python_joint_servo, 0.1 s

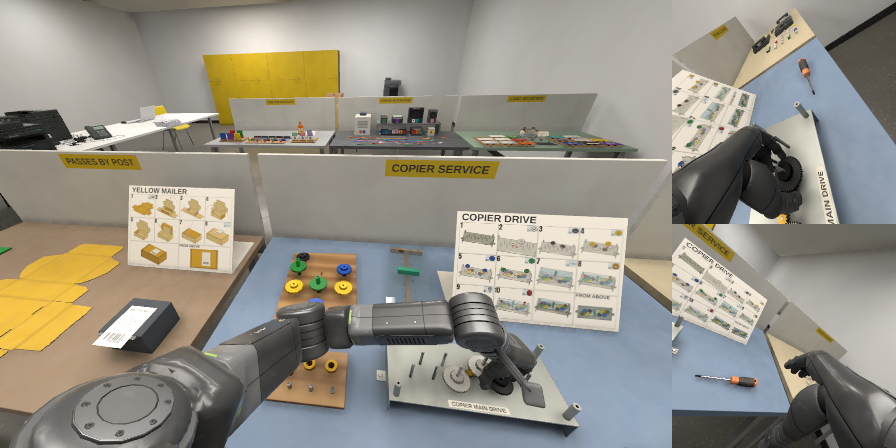R joints -31 63 45 131 57 -52 22, 405 -413 222, 42 2 -91, 91 4 42, 96, tips 15 -12 123, 21 106 124, 4 106 125, -13 107 122, -28 104 102. L joints 53 17 -60 98 39 -74 24, 483 -36 69, 0 0 -100, -76 65 0, 32, tips 15 -14 125, 15 -79 125, 6 -43 72, -10 -41 64, -22 -40 56. Torso joints 295. Base. Head 38 30. Camera 81 54 608, 66 53 -52, 62 -79 -2
right.servo_j([-0.537, 1.097, 0.780, 2.288, 0.992, -0.910, 0.387])
right.gripper.move(0.096)
right.move_thumb(0.015, -0.012, 0.123)
right.move_index(0.021, 0.106, 0.124)
right.move_middle(0.004, 0.106, 0.125)
right.move_ring(-0.013, 0.107, 0.122)
right.move_little(-0.028, 0.104, 0.102)
left.servo_j([0.928, 0.293, -1.045, 1.704, 0.676, -1.292, 0.421])
left.gripper.move(0.032)
left.move_thumb(0.015, -0.014, 0.125)
left.move_index(0.015, -0.079, 0.125)
left.move_middle(0.006, -0.043, 0.072)
left.move_ring(-0.010, -0.041, 0.064)
left.move_little(-0.022, -0.040, 0.056)
torso.move(0.295)
base.move(0.000, 0.000, 0.000)
head.move(0.663, 0.522)

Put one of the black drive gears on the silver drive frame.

left.servo_j([0.940, 0.291, -1.038, 1.710, 0.686, -1.309, 0.424])
left.gripper.move(0.033)
left.move_index(0.015, -0.080, 0.125)
left.move_middle(0.006, -0.044, 0.075)
left.move_ring(-0.010, -0.041, 0.065)
left.move_little(-0.021, -0.040, 0.058)
